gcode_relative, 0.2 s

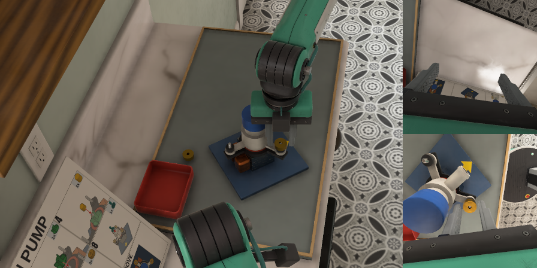R 496 -191 124, -1 0 -100, -100 -1 1, 31. L 574 184 210, 0 0 -100, 0 100 0, 110. Base. Camera 495 464 980, 15 -60 -78, -99 -11 -10

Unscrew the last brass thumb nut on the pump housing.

T1 G91 G1 X0.9 Y0.8 Z-9.6
